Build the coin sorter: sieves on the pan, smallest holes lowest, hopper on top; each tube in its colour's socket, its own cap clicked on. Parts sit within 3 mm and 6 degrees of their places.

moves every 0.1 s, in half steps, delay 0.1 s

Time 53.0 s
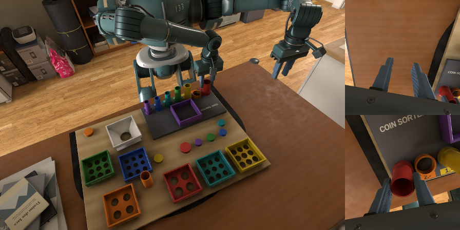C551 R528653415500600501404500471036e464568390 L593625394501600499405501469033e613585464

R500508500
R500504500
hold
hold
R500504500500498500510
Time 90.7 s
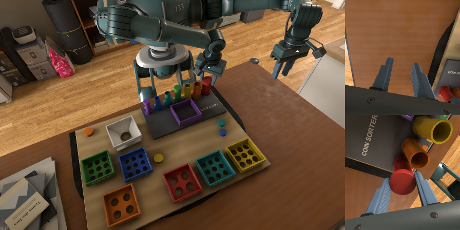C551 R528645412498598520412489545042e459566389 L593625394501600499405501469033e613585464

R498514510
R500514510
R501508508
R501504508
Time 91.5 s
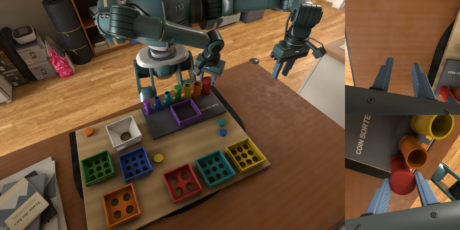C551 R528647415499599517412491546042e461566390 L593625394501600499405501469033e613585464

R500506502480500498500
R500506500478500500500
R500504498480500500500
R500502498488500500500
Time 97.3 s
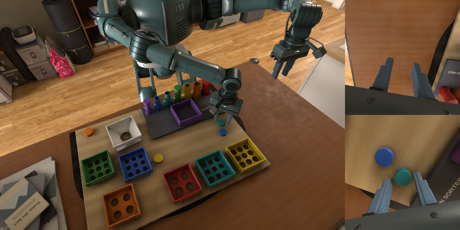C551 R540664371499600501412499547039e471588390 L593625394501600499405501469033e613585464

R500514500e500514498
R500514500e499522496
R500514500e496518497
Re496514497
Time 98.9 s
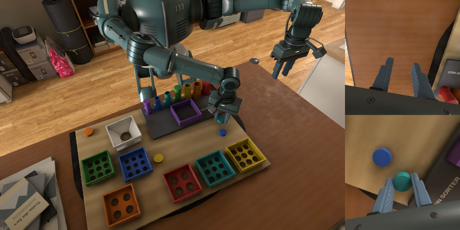C551 R537658373500600502411499547030e465585387 L593625394501600499405501469033e613585464

R417440534507500497500e404432467
R406454538509500496500e395442471
R399466541511500496500e392456477
R397470541511500496500
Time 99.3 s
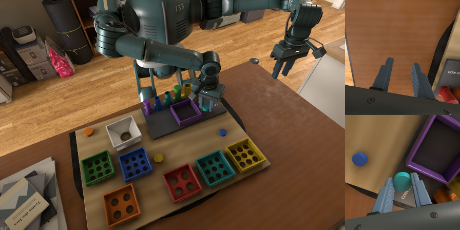C551 R518648380504600507411500546030e444573381 L593625394501600499405501469033e613585464

R397472541511500496500
R397472543511500496500
R397474543511500498500
R399480541511500498500
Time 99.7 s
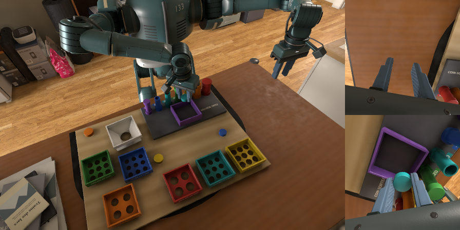C551 R497642389507599513411500546030e421569380 L593625394501600499405501469033e613585464

R417492534509500497500e412496515
R439504526507500497500e437502513
R465506514e466502508
hold
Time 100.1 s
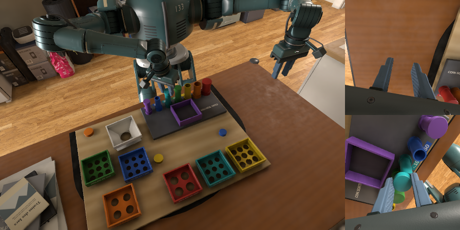C551 R484641394509598518411500546030e406568382 L593625394501600499405501469033e613585464

hold
R500500500502500500500
R500500500
hold
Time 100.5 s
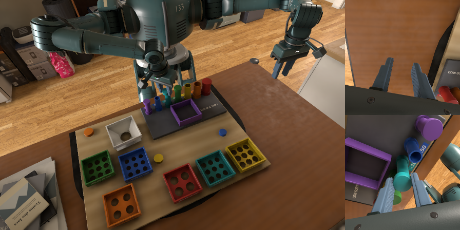C551 R484641394509598518411499546030e406568382 L593625394501600499405501469033e613585464

R502502500
R503508505
R504514509502500500500
R504514511
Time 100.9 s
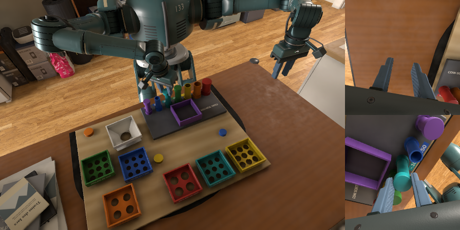C551 R484643395509598519411499546030e407569382 L593625394501600499405501469033e613585464

R505508507
R503504507
R503502507
R503502505496500501500
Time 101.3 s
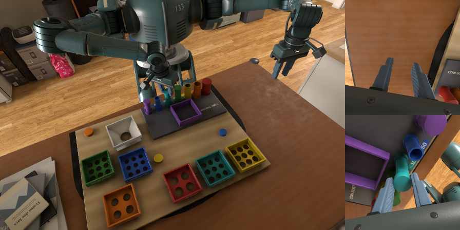C551 R485644396509598519411499546030e408570381 L593625394501600499405501469033e613585464

R502504502493500503500
R502506502487500506500
R500506502482500509500
R500504500480500511500
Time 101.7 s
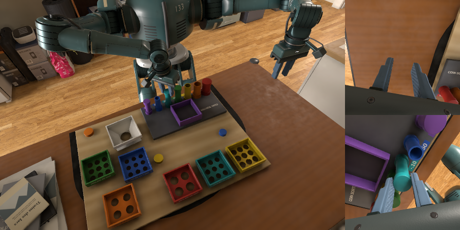C551 R485645397505599510411499546030e412567382 L593625394501600499405501469033e613585464

R498502498482500511500
R498502498489500506500
hold
R500500498498500500500
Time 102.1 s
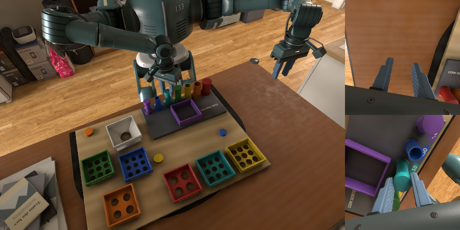C551 R485645397500600502411499547030e416564382 L593625394501600499405501469033e613585464

hold
hold
R500500500500500500510
R500500500500500500506
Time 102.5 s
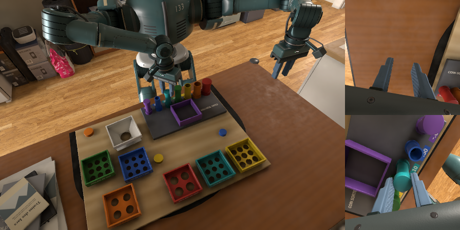C551 R485645396500600501411499547034e416563382 L593625394501600499405501469033e613585464

hold
hold
R500498500
R500486500
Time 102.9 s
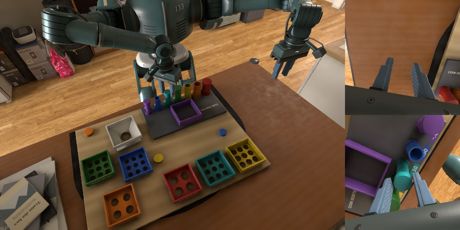C551 R485645396500600501411499547036e416563382 L593625394501600499405501469033e613585464

R498476498
R498480498
hold
hold
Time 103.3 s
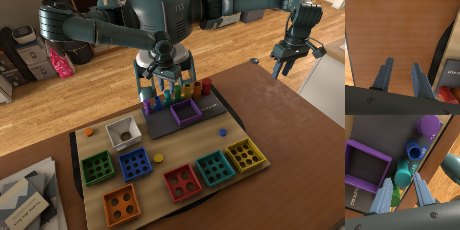C551 R485642396500600501411499547036e415562383 L593625394501600499405501469033e613585464

hold
R500500500500500500479
hold
hold
hold
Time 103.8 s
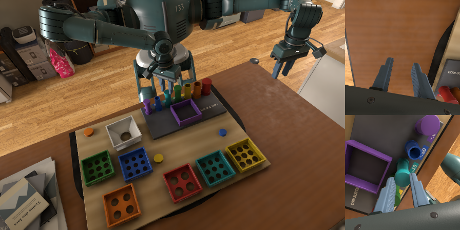C551 R485642396500600501411499547021e415562383 L593625394501600499405501469033e613585464

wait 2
R500504500
R502512502
R502522502
R502528502e511508496
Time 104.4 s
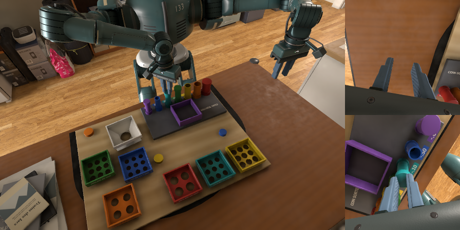C551 R485643396500600501411499547015e416562383 L593625394501600499405501469033e613585464

R500536502e511510494
R498538502
R498540502
R498540502504500501500
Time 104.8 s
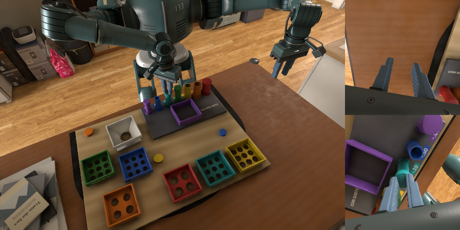C551 R485643396500600500412500547015e417562383 L593625394501600499405501469033e613585464

R498528502
R498508502
R498498502
hold
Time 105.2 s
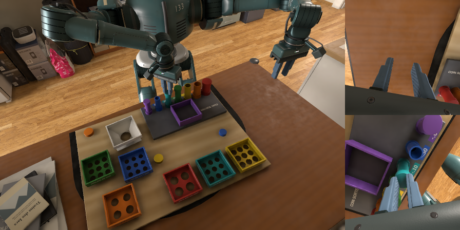C551 R485643396499600501412499547015e416562383 L593625394501600499405501469033e613585464

R500498502
hold
hold
hold
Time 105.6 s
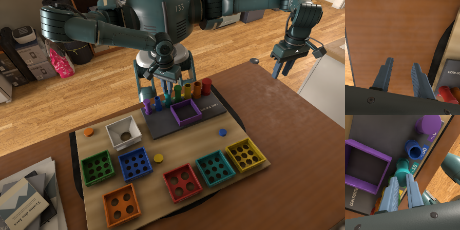C551 R485643396500600502411499547015e416562383 L593625394501600499405501469033e613585464

R497486481500500500528
R493476458500502500500
R491488427500504500500
R489512405500506500500e483520495
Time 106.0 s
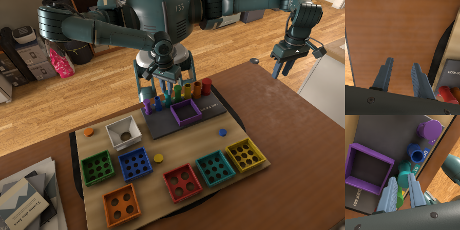C551 R484640391500600502412499547028e413563383 L593625394501600499405501469033e613585464

R486530394500508500500
R485538392498508502500
R484540394498506502500
R486540396498506500500
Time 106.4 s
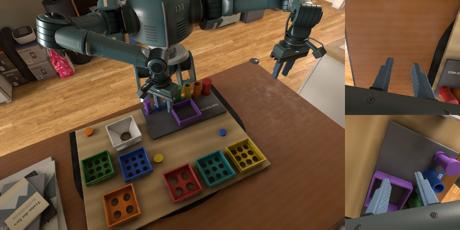C551 R481646369500600502414499552043e411570381 L593625394501600499405501469033e613585464

R484542394498506500500
R486542396498506500500e521538485
R486544396498506500500e529540485
R489542401498506500500e533540488
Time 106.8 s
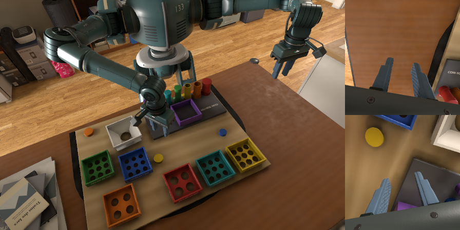C551 R479654348500600502417499555043e415578378 L593625394501600499405501469033e613585464

R490540417
R492534440498504502500
R497522469
R500508490
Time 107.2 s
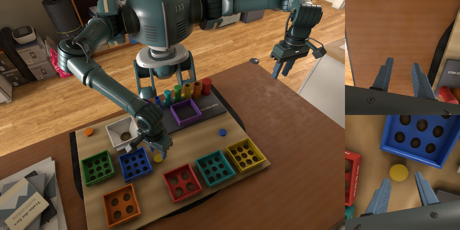C551 R477661333500600502418499558043e420584376 L593625394501600499405501469033e613585464

hold
hold
R500508500500500498500
R500516500
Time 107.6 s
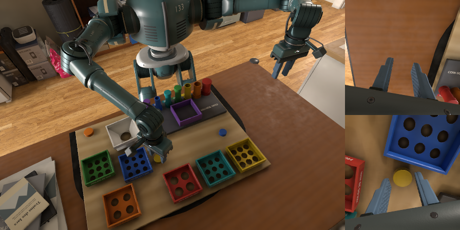C551 R476662332500600501419499558043e420585376 L593625394501600499405501469033e613585464

R500518500
R502514500
R502512500
R500512500
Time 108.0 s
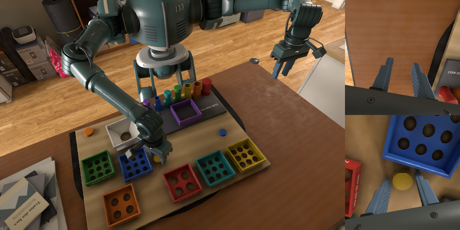C551 R477666332500600501419500558043e421587376 L593625394501600499405501469033e613585464

R500510500
R500504500
hold
hold
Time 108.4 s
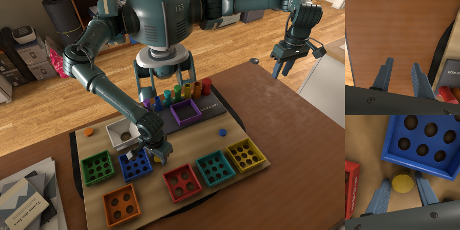C551 R477667332500600501419500558043e421588376 L593625394501600499405501469033e613585464

R500500500500500500460
R500500500500500500460
R500500500500500500462
hold
R504492511
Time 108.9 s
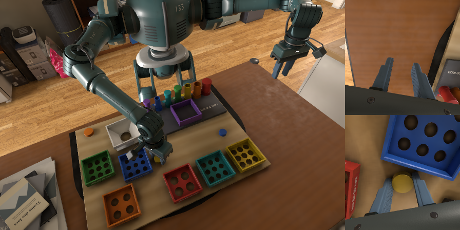C551 R477667332500600501419500558034e421588376 L593625394501600499405501469033e613585464

R511476530502500500500
R523462555504500501500
R535454579508500499500
R540454593508500499500
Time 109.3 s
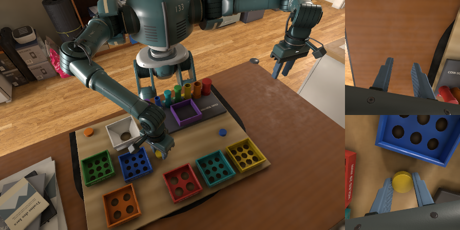C551 R480662340500600503419498558034e419583376 L593625394501600499405501469033e613585464

R541452599508500499500e501458508
R541452601508500499500e504458509
R541454599511500498500e511464508
R541454599511500498500
